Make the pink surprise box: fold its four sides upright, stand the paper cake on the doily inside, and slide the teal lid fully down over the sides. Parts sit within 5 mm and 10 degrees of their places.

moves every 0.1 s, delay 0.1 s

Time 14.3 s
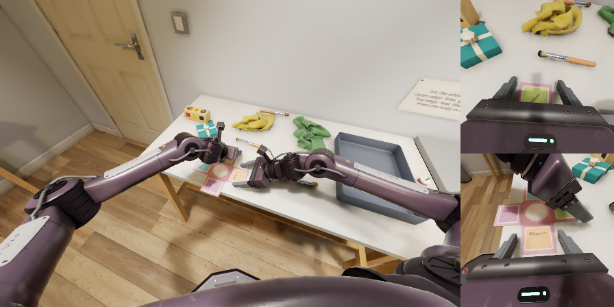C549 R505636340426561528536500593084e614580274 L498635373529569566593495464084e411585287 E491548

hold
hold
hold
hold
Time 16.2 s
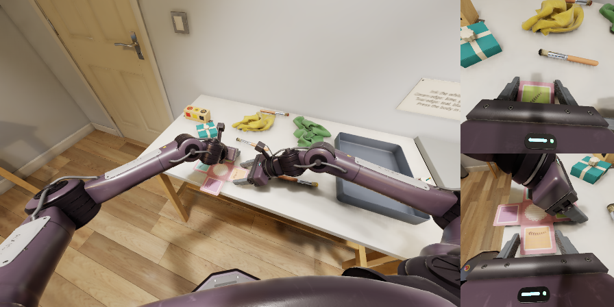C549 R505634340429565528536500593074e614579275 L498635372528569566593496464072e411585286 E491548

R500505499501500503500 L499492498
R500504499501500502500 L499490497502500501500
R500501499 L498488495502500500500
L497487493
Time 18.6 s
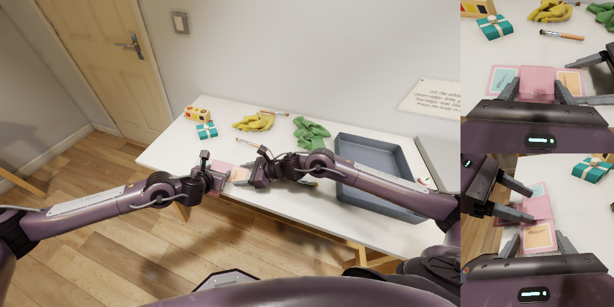C549 R505636340426561528535500594073e614580274 L487633344528561574593501464073e390584271 E491548

hold
hold
L499503496499500500510
L499503496499500500509
hold
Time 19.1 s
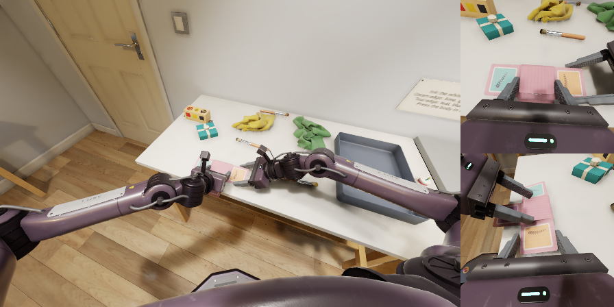C549 R505636340426561527535500594073e614580274 L487634344528561575593501464073e390584271 E491548

hold
hold
hold
L498499498
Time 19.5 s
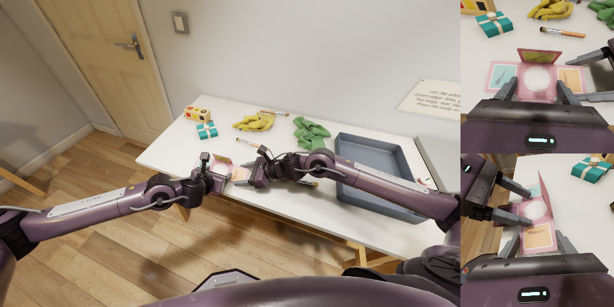C549 R506636340426561528536500593073e615580274 L487634344528561574593501464082e390585271 E491548

L495494487
L491490475500500500460
L489492467501500499460
R500500500499501500500 L491497463501501499460
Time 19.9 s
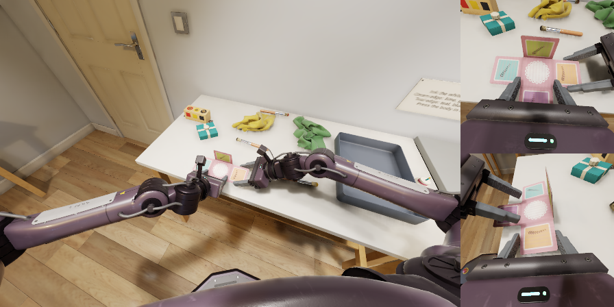C549 R505636340426561528536500593073e615580274 L484632337528561574593500464061e387584268 E491548

R500497500495501502500 L494502462502501499460
R500495500490500503500 L496506464503500499460
R500493501487500504500 L495508468503499499460
R501492501486500505500 L496506475
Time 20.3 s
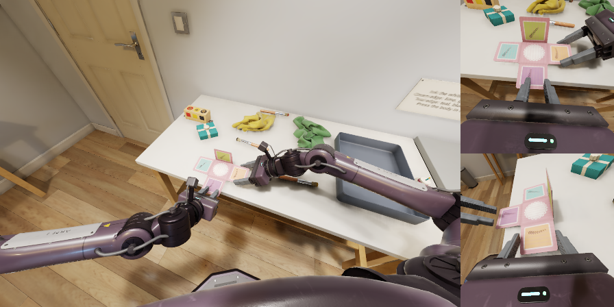C549 R506635341424561522536511593073e614580275 L482633320530559575593500463020e380581260 E491548

R500494500489500505500 L497503485
L499501493501500500500
hold
R500499499
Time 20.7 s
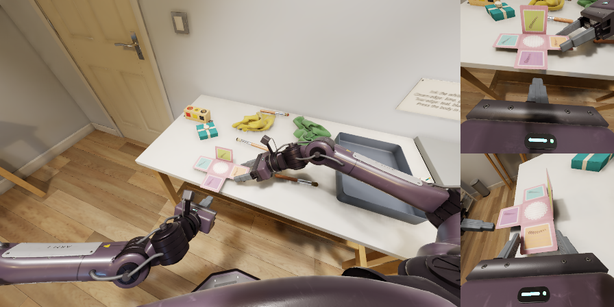C549 R506633341421559515535524590073e613580277 L481635315530558576593500464000e380581260 E491548

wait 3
L500500499
hold
hold
L503500505
L505500512
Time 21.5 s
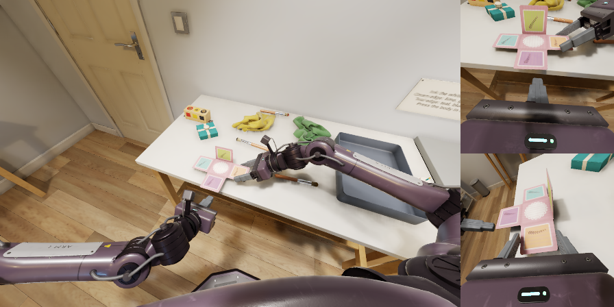C549 R506633341421560515535524590073e613580277 L481635315529558576593500464000e380581260 E491548

L505500513
L504499510
R499501499503500499500 L503495506
R499502498507500497500 L501491502
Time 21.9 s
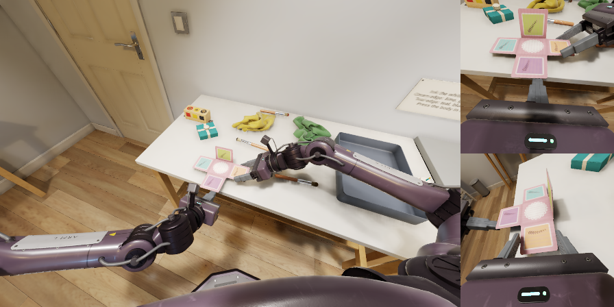C549 R506633341421560515535524590073e613580277 L483635321529558576593500464000e382582262 E491548

R499503497509500496500 L501489501
R500504497510499496500 L502488504
R499504498510499497500 L503490508
R499504498509500497500 L505492512
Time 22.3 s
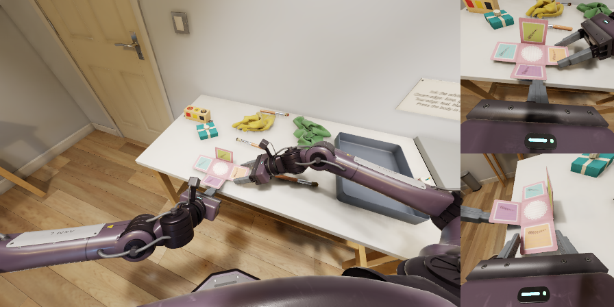C549 R506635341424561523536509593073e614580275 L484630323529557576593500464000e382582262 E491548

R499503498506500497500 L506496517
R500502499504500498500 L507499520
R500501499 L508503520
L508505519
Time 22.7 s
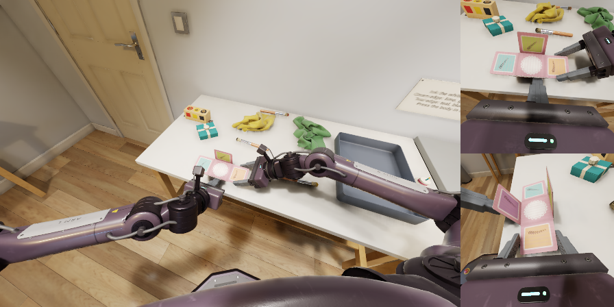C549 R506636341426561529536500593073e615580274 L487629331529558576593500464000e386585266 E491548

L507504519
L507503519
L507505517
L505507514
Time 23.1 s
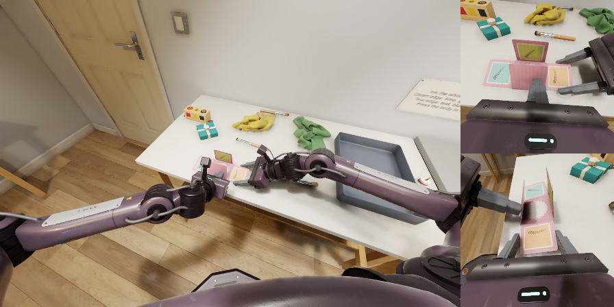C549 R506636341426561529536500593073e615580274 L491631340529558576593500464000e391587270 E491548

L503508509
L502508506
hold
L499503501
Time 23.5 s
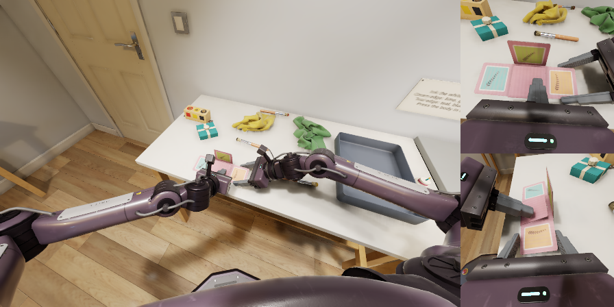C549 R506636341427561529537500593073e615580274 L492634344530557576593500464000e392587271 E491548

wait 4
L499503500
hold
hold
L495495490
L489487480
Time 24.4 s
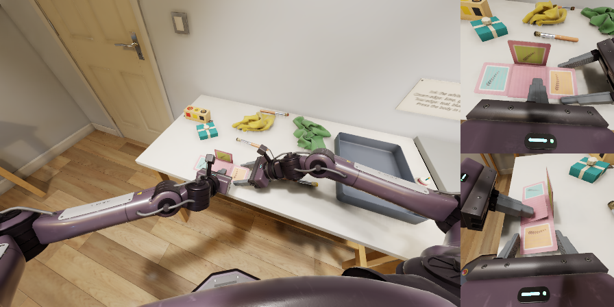C549 R506636341426561529537500593073e614580274 L491633342530558576593500464000e391587270 E491548

L485480474
L484479475500501500500
L484486484500507500500e479483482
R499500499500500500512 L485493494500514500500
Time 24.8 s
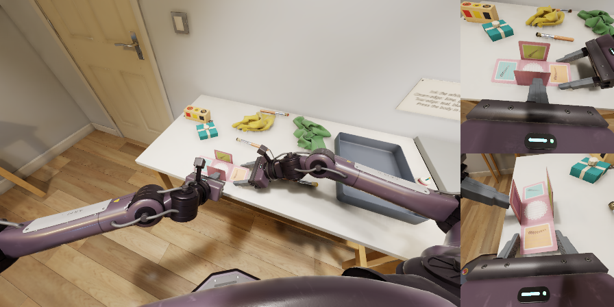C549 R506636341426561529536500593073e615580274 L485626333533557575591500460000e383582263 E491548

R499495499 L484497499500518500500
R499490499 L482498501500519500500
R499486500 L481499503500519500500
R499486499 L482498505500518500500
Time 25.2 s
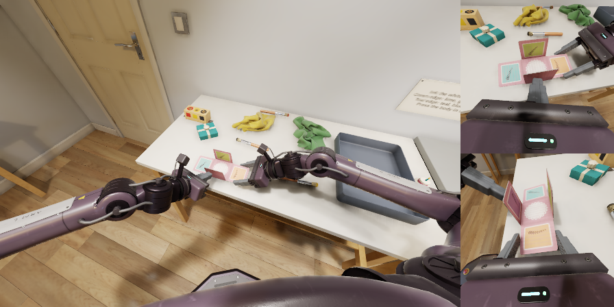C549 R506633340426561529536500593073e615579274 L477625334552558563577500436000e374574254 E491548

R498487498 L483498506500518500500
R497488498500500500490 L485498507500519499500
R495488498500500499490 L487499507500519499500
R494489497500500498460 L488499508500518500500
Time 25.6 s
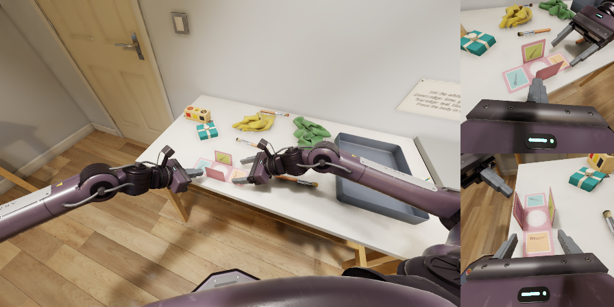C549 R505628340427561529536500593085e615578275 L471625337566557548559500419000e372570251 E491548

R493491496499500498460 L488500508500518500500
R492492495499500498460 L488500509500519500500
R491492496499500497460 L488500510500519500500
R491492496499500497468 L489500509500519500500
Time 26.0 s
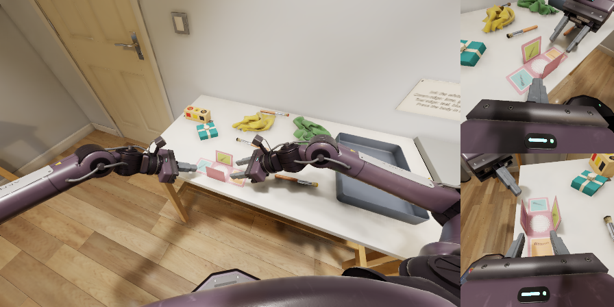C549 R501624338429565528536500593040e613579278 L465625342578557525531500405000e375568258 E491548

R491492496499500498500 L490502508500518500500
R492493495499500498500 L491503509500518500500
R492493495499500498500 L491506511500519501500
R491493495499499498500 L491509513500519501500
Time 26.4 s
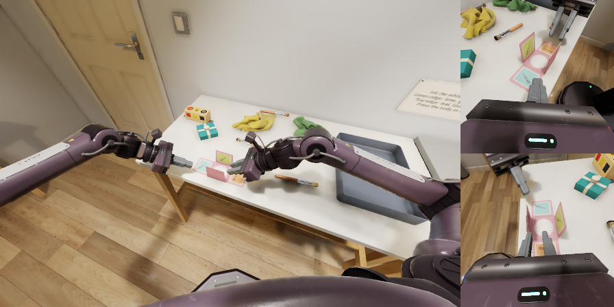C549 R497621337431568527537500593020e610580282 L461627346582557502502500400000e384564272 E491548

R491492495500499498500 L493511513500518500500
R492492495500500498500 L495513512500517500500e548483542
R493493495499500498500 L495513511500516500500e552487537
R494495496499500498500 L494510510501515500500e551498530
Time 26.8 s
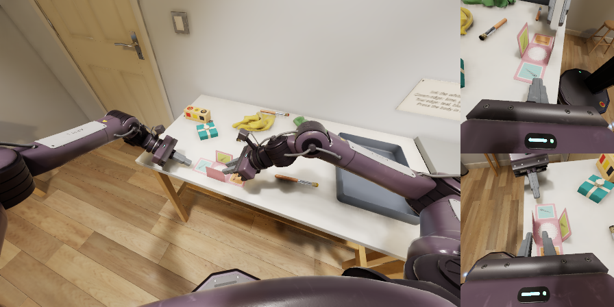C549 R493618335433570526536500593020e607580286 L458632352580557480476500403000e403557289 E491548

R496497498 L496507507501511501500e539505519
L498505503500507501500e525508511
L499502500500504500500
L500501498500501500500
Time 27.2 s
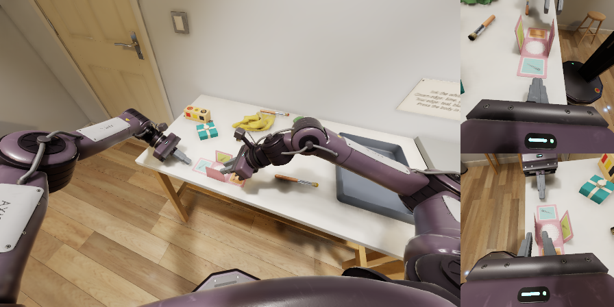C549 R492617335434571525536500593020e605580287 L457635355576557470463500407000e414559294 E491548

hold
hold
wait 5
L500498498
hold
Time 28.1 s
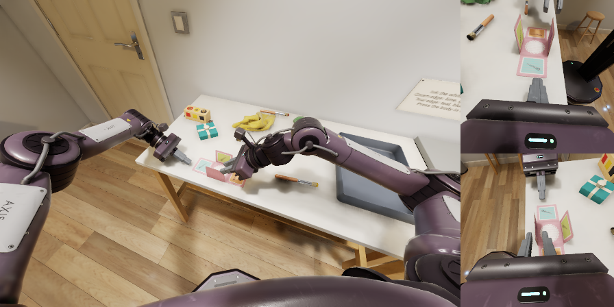C549 R492617335434571525536500593020e605580288 L457635355576557470464500407000e414559294 E491548

hold
hold
R494505500500501500495
R488511501
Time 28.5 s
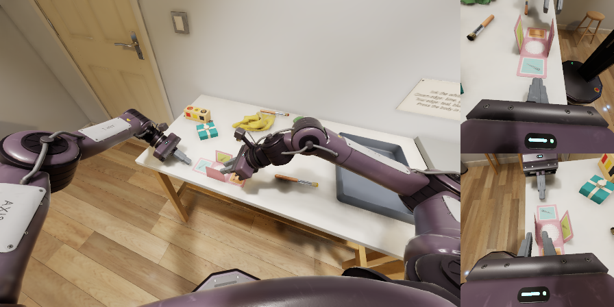C549 R491618335434571526536500593020e604581288 L457635355576557470464500407000e414559294 E491548

R486512502
R489509502
R494505500500501500500
R499501499500501500495
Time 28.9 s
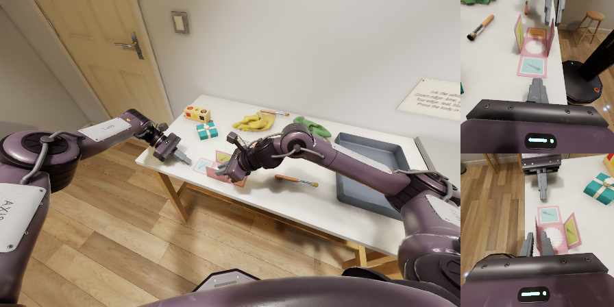C549 R487622336434571526537500593015e601584290 L457635355576557470464500407000e414559294 E491548

hold
R500499499500500500497
hold
R500499499501500500497
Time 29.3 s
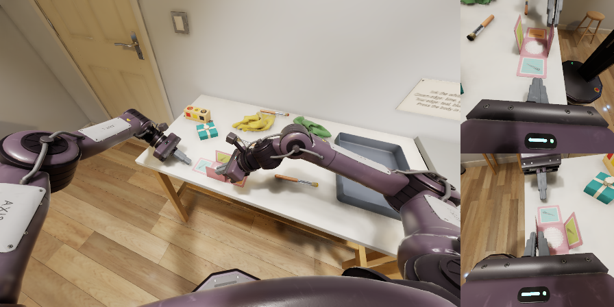C549 R487623336434571526537500593004e601584290 L457635355576557470464500407000e414559294 E491548

R500499499
R500500499500500500500
hold
hold
R500488499 L499499498
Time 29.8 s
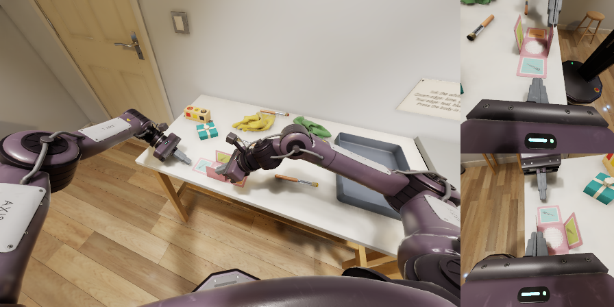C549 R487623336434571526537500593001e601584290 L457635355576557470464500407000e414559294 E491548

R500477499 L499499497500501500500
R500475499 L498499497
R499480498 L500499497e499501500
R499487499 L506499495
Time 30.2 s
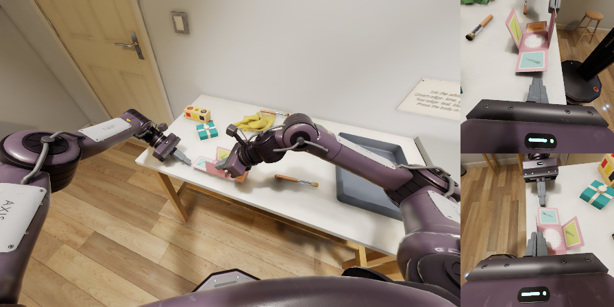C549 R487613336434571526537500593001e600581292 L456635354576557470463500407000e413558294 E491548

L512499493
L514498493
R501501499 L512497494
R500505499 L506493496
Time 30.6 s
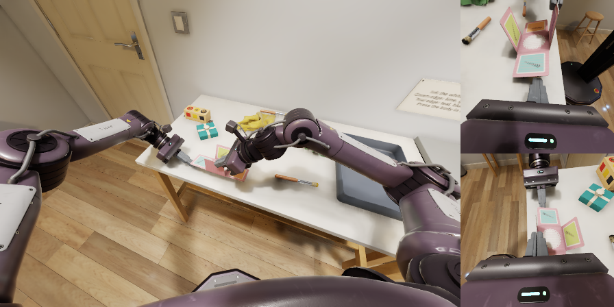C549 R487612336434571526537500593001e600580293 L462634352576557470463500407000e411556293 E491548

R500510499 L502489498
R500513499 L502488498
R500514499 L504488497
R500514499 L509490495
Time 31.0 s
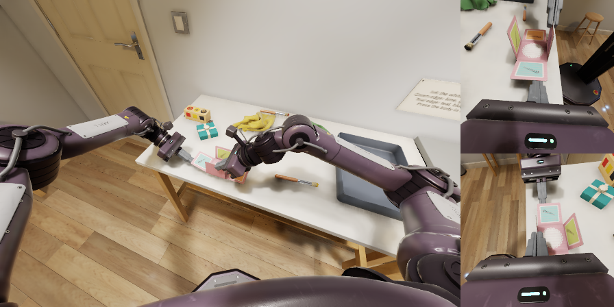C549 R487617336434571526537500593001e600582292 L463631351576557470463500407000e410554293 E491548

R500513499 L515493492
R500509499 L520497491
R500505499 L522500490
L521503490
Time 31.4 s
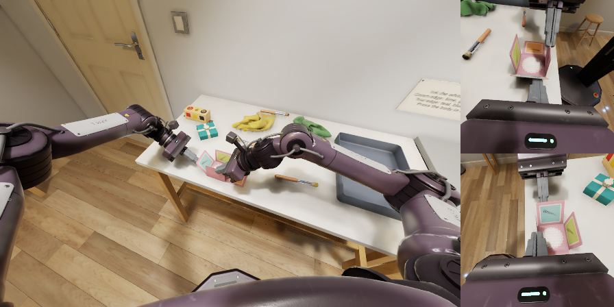C549 R487622336434571526537500593001e601584290 L470628349576557470463500407000e408552292 E491548

L520504491
L520504491
L520504490
L518505491
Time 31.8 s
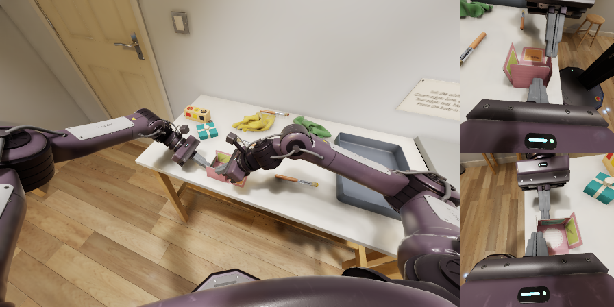C549 R487623336434571526537500593001e601584290 L479630345576557470463500407000e407554292 E491548

L514506493
L510508495
L506509496
L503505498
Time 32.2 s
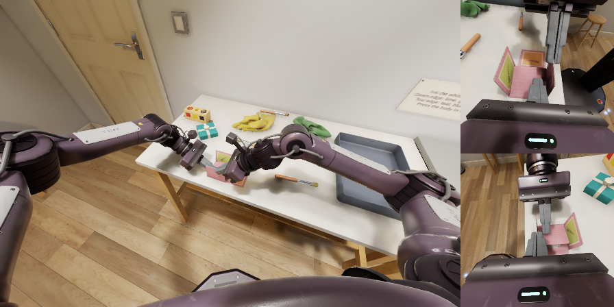C549 R487622336434571526537500593001e601584290 L484634343576557470463500407000e408556292 E491548

L501501499
hold
hold
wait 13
L490493503
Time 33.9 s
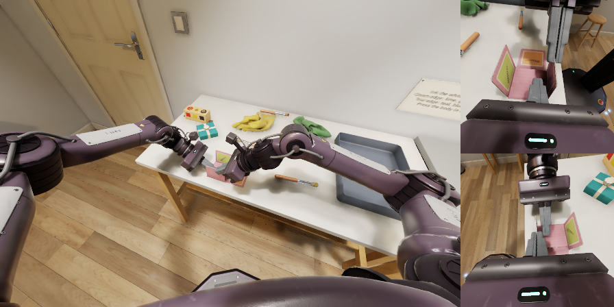C549 R487623336435571526537500593001e601584290 L485635343576557470463500407000e409557292 E491548

L481485507
L475480509
R500500499 L476479507501501500520
L480473501501500502500
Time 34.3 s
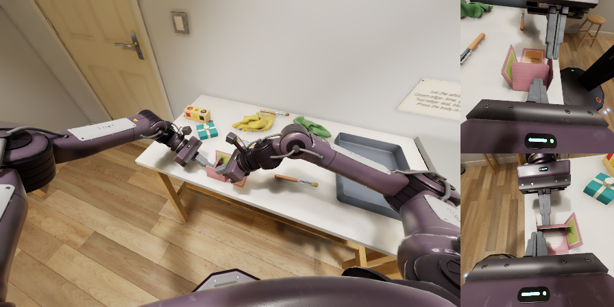C549 R487622336434571526537500593001e601584290 L477629346576557470463500407000e407552291 E491548

R500500499500500500519 L487469493502500505500
L498473486503500508500
R500499499 L507482483503500509500e494483493
L512494486503501508500e499493499
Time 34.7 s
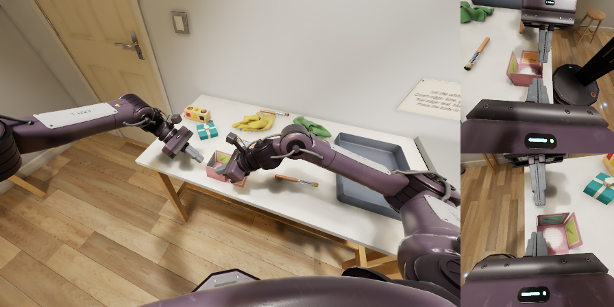C549 R487623336434571526537500593001e601584290 L473618344572563472463500407007e402543288 E491548

L512503491502501506500e503499503
L508503495501500503500e504499502
Le502499501
hold
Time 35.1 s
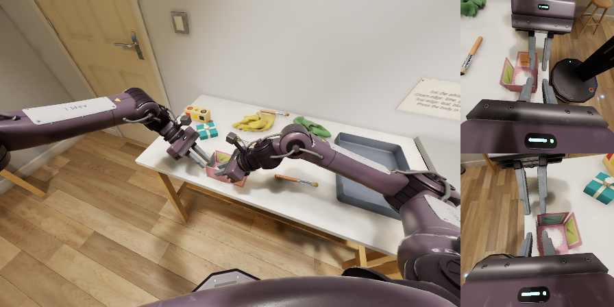C549 R487622336434571526537500593020e601584290 L477617340566571474463500407020e401541287 E491548

hold
hold
L500500499
hold
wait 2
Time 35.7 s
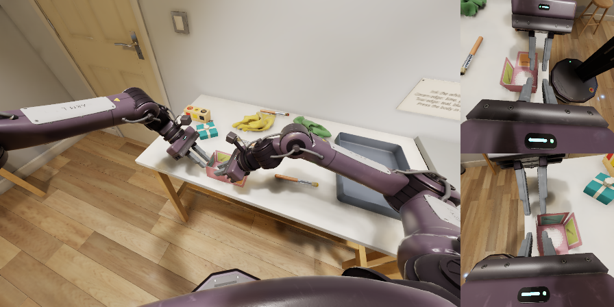C549 R487622336434571526537500593020e601584290 L477617340566570474463500407020e401541287 E491548

R510490495 L505505496500500500495
R522482491500500500495 L511511494
R535488491501500502500 L512512494
R542501493502500504500 L510509495
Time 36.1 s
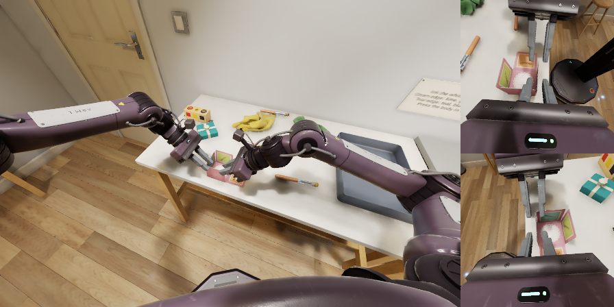C549 R496618333434570527538500593020e609579284 L481621338566570473463500407020e402543288 E491548

R545511494502499505500 L506505497
R542518495502499506500 L502501498501500500495
R532526495503500507496 L499499499
R521531495503500507500 L498499499500500500497
